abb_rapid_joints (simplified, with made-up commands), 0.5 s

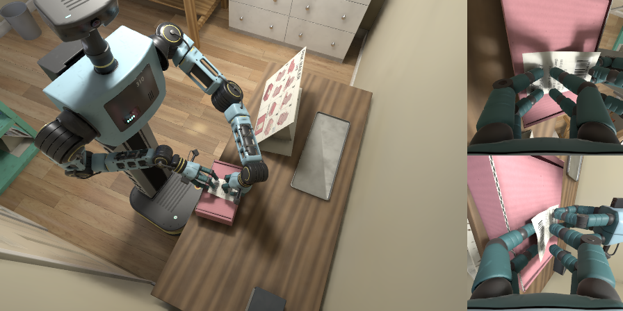R joints -27 4 -39 121 -39 -45 29, 387 -7 103, 81 21 -55, 53 15 84, 17, tips 19 -20 130, 19 13 129, -19 14 129, -19 -17 130. L joints 58 5 -66 55 72 -98 60, 460 16 90, -36 -10 -93, -90 -24 37, 8, tips 19 14 131, 19 -10 130, -19 -10 130, -19 14 131. Torso joints 778. Base. Camera 668 -311 1113, -24 40 -89, 85 53 0
T_ROB_R: MoveAbsJ [-27.3,3.6,-39.2,121.4,-38.7,-45.2,28.8], v10, fine, tool0;
T_ROB_R: g_MoveTo 16.7;
T_ROB_R: Set_thumb [18.7,-19.7,130.1];
T_ROB_R: Set_index [18.6,13.2,129.2];
T_ROB_R: Set_middle [-18.6,13.9,129.5];
T_ROB_R: Set_ring [-18.6,-16.6,129.9];
T_ROB_L: MoveAbsJ [57.8,4.8,-66.2,54.8,71.6,-97.6,60.2], v10, fine, tool0;
T_ROB_L: g_MoveTo 7.7;
T_ROB_L: Set_thumb [18.7,14.1,131.4];
T_ROB_L: Set_index [18.6,-9.8,129.9];
T_ROB_L: Set_middle [-18.6,-9.7,129.9];
T_ROB_L: Set_ring [-18.6,14.0,131.2];
Set_torso [777.9];
Set_base [0.0,0.0,0.0];

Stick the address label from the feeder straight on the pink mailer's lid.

T_ROB_R: MoveAbsJ [-15.8,-7.1,-36.9,120.8,-23.6,-80.9,12.6], v100, fine, tool0;
T_ROB_R: g_MoveTo 12.5;
T_ROB_R: Set_thumb [18.8,-17.5,130.1];
T_ROB_R: Set_index [18.6,11.6,129.2];
T_ROB_R: Set_middle [-18.6,12.8,129.5];
T_ROB_R: Set_ring [-17.6,-15.4,129.8];
T_ROB_L: MoveAbsJ [57.4,4.3,-66.5,53.3,71.3,-96.8,59.4], v20, fine, tool0;
T_ROB_L: g_MoveTo 32.5;
T_ROB_L: Set_thumb [18.7,14.3,131.4];
T_ROB_L: Set_index [18.6,-34.0,135.5];
T_ROB_L: Set_middle [-18.6,-34.8,135.5];
T_ROB_L: Set_ring [-18.6,14.4,131.3];
Set_torso [777.0];
Set_base [0.1,-0.2,0.0];
